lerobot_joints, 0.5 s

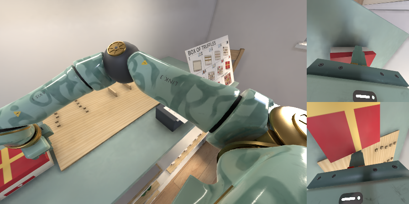R joints 115 -1 -113 78 -125 78 153, 616 44 847, 45 -2 -89, 89 1 45, 0. L joints 88 50 -77 104 86 -91 -7, 616 245 843, 45 -1 -90, 90 2 44, 0. Torso joints 201. Base. Head -46 42. Camera 187 -61 1240, 51 -54 -67, -72 -69 0
{"right_j1.pos": 115.4, "right_j2.pos": -1.4, "right_j3.pos": -113.0, "right_j4.pos": 77.8, "right_j5.pos": -124.9, "right_j6.pos": 78.3, "right_j7.pos": 152.6, "right_grip.pos": 0, "left_j1.pos": 88.5, "left_j2.pos": 49.7, "left_j3.pos": -77.2, "left_j4.pos": 104.3, "left_j5.pos": 85.9, "left_j6.pos": -91.1, "left_j7.pos": -6.6, "left_grip.pos": 0, "t1.pos": 200.8, "forward.pos": 0.0, "left.pos": 0.0, "turn_left.pos": 0.0, "pan.pos": -46.4, "tilt.pos": 41.7}

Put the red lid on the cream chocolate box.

{"right_j1.pos": 113.4, "right_j2.pos": -1.0, "right_j3.pos": -112.4, "right_j4.pos": 76.6, "right_j5.pos": -124.3, "right_j6.pos": 76.9, "right_j7.pos": 152.0, "right_grip.pos": 0, "left_j1.pos": 88.2, "left_j2.pos": 48.6, "left_j3.pos": -77.8, "left_j4.pos": 103.1, "left_j5.pos": 86.3, "left_j6.pos": -91.8, "left_j7.pos": -7.0, "left_grip.pos": 0, "t1.pos": 200.8, "forward.pos": -0.1, "left.pos": 0.1, "turn_left.pos": 0.0, "pan.pos": -46.3, "tilt.pos": 41.6}
